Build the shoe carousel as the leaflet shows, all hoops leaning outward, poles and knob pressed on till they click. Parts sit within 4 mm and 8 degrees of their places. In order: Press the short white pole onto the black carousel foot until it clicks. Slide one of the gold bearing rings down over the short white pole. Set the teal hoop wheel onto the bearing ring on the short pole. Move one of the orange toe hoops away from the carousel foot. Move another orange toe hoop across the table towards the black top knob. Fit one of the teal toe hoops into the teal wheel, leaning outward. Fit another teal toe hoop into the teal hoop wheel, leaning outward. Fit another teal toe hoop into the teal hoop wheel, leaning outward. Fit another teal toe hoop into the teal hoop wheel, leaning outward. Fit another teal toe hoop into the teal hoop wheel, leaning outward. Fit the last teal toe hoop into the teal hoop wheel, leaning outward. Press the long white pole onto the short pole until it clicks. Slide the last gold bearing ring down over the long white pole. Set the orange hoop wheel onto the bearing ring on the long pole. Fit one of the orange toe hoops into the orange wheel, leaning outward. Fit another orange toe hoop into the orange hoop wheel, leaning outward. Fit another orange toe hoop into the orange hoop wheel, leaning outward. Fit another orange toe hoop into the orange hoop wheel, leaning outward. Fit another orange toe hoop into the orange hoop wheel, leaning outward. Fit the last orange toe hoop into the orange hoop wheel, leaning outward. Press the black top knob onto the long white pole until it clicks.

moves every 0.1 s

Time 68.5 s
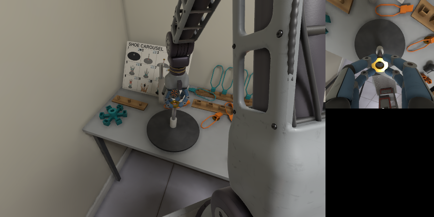C544 R508612373500600500599500516011t519487645i518514646m482519646r482482646e523481309 E481544

hold
hold
hold
R499502501499500502500
R499504502498500503500
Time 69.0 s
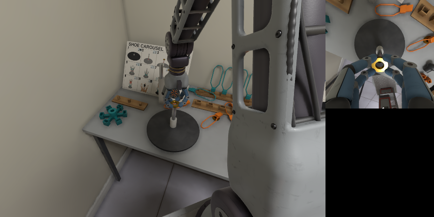C544 R508612374500600500599500516011t519487645i518514645m482519646r482482646e523481309 E481544

R500504502499500503500
hold
R501505500
R500510500
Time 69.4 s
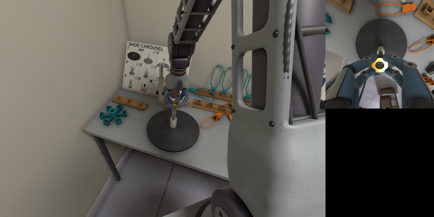C544 R508613374497600499599503516011t519487645i518514646m482519646r482482646e523482311 E481544

R500515499
R500517500
R500523500
R500529500
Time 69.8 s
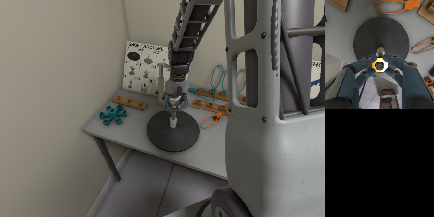C544 R508621374497600499599503516011t519487645i518514645m482519646r482482646e522485316 E481544

R500531500
R500530500
R500525500
R500518500t500506498r500514495
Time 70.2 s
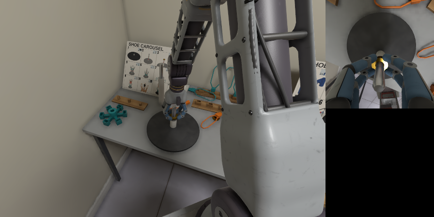C545 R508633374497600498599503516011t519487645i518514645m482519646r482482646e520491324 E481544

R500509500
hold
R500500500
hold
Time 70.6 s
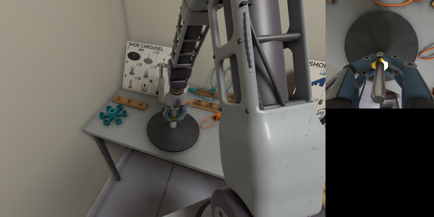C544 R508635374497600499599503516011t519487646i518514645m482519646r482482646e520492325 E481544

hold
Rt500503499i500495499m500494499r500507498
Rt500499500i500499500m500499500r500501500
Ri500501500m500501500r500499500
hold
Rt500499500i500501500m500501500r500500499
Ri500501500m500501500r500499500
Rt500494500i500506500m500505500r500495500
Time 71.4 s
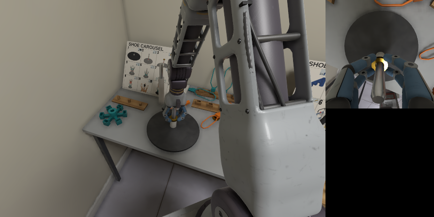C544 R508635374497600499599503516015t520485646i518516646m482522646r482479646e520492325 E481544

Rt499487500i500511500m500509500r500491500
Rt499488500r500491500
Rt499494500m500504500r500496500
Rm500500501r500501500
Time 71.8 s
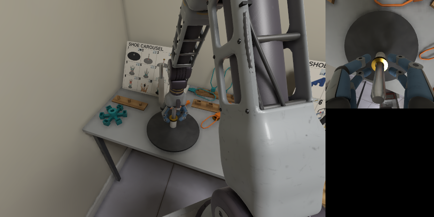C544 R508635374497600499599503516038t519473646i518527646m482530646r482471646e520492325 E481544

Rm500498500
Rm500497500
Rt500500501i500500501m500498500
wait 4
R500484500t500497500i500503500m500503500r500497500
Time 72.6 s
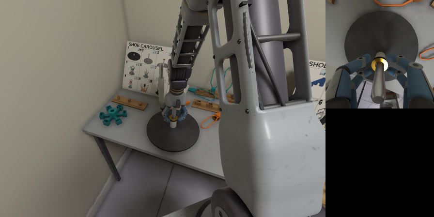C544 R508635374497600499599503516038t518473647i518527647m482527647r482473646e520492325 E481544

R500466500t500496500i500504500m500504500r500496500
R499449500
R496446501500498500500
R482452506502492500500
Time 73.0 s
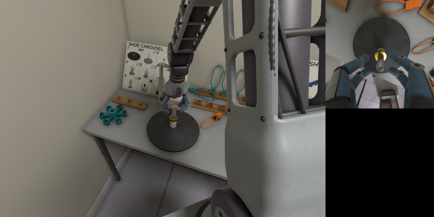C544 R508618374497600499598503517045t518469647i518531647m482531647r482469646e522483313 E481544

R466465512503486500500
R452481517503482500500
R446492518502480500500
R443503517500479500500
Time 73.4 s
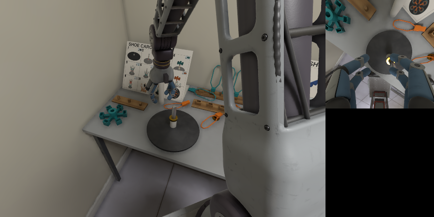C545 R491608380497600502592502539046t518469647i518531647m482531647r482469646e516483311 E481544

R443508516500479500500
R443515515500480499500
R443518514500481499500
R444521514499481499500
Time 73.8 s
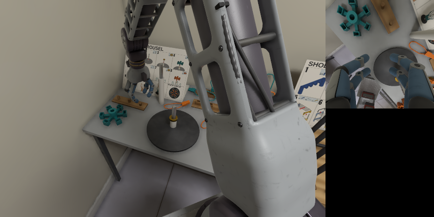C545 R467613386498600501577501564046t518469647i518531647m482531647r482469646e503492319 E481544

R445523513499481500500
R446525513500482500500
R446525513500482500500
R448526513500482499500
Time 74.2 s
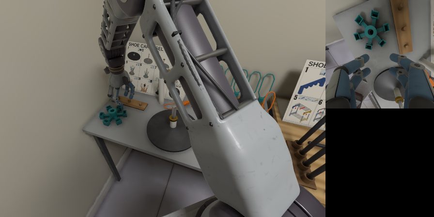C544 R445622392500600499558501582046t518469647i518531647m482531647r482469646e488506327 E481544

R451526512501484500500
R460523510501487500500
R472518507501490500500
R485511504
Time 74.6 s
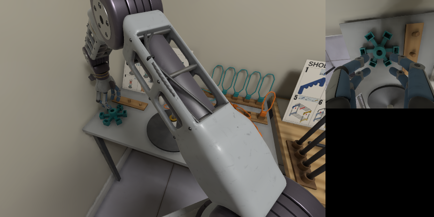C545 R428632396501600500541500591046t518469647i518531647m482531647r482469646e477520331 E481544

hold
R500500501500500501500
hold
R500500500
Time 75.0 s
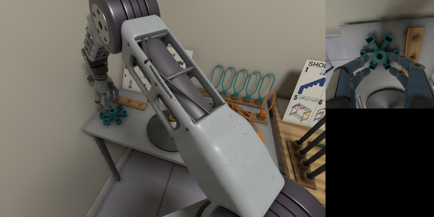C545 R427633397500600500539500592046t518469647i518531647m482531647r482469646e477522332 E481544

hold
hold
hold
R501512500
R501525500
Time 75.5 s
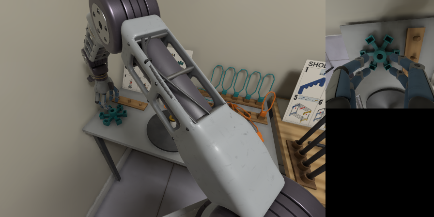C544 R427634397500600500539500592046t518469647i518531647m482531647r482469646e477522332 E481544

R501533500
R500530500
R500526500
R500519500
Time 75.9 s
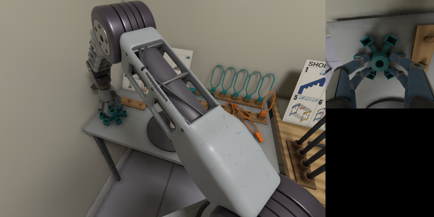C545 R427647396500600500539500592046t518469647i518531647m482531647r482469646e474529335 E481544

R500510500
hold
hold
Rt500502500i500498500m500498500r500501500
Rt500506500i500494500m500495500r500505500
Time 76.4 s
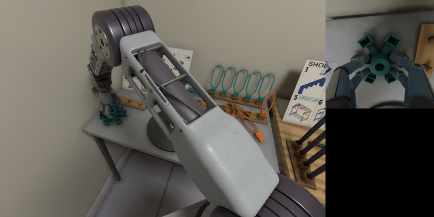C544 R427649396500600500539500592045t518469647i518531647m482531647r482469646e474531335 E481544

Rm500495500
Rt500506500i500494500m500495500r500505500
Rt500506500i500494500m500495500r500504500
Rt500506500i500494500m500495500r500504500
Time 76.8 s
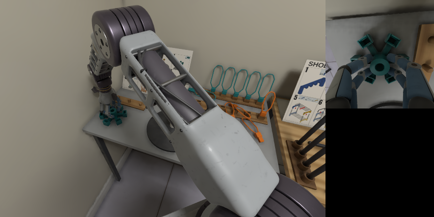C544 R427649396500600500539500592030t518477647i518524647m482524647r482475646e474531335 E481544

Rt500506500i500494500m500495500r500504500
Rt500501500i500494500m500499500r500504501
Rt500502499i500498499m500498499r500501500
Rt500511496i500487495m500486495r500513496
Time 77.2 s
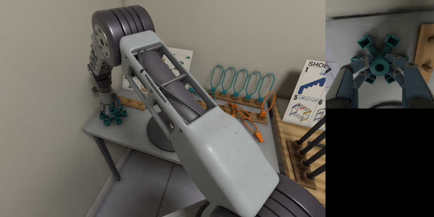C544 R427649396500600500539500592024t519479647i518520647m482523647r482477647e474531335 E481544

Rt500519492i500475489m500474490r500524490
Rt500523489i500468483m500467484r500532484
Ri500470484m500468485r500531485
Rt499515494i500478491m500478491r500522491
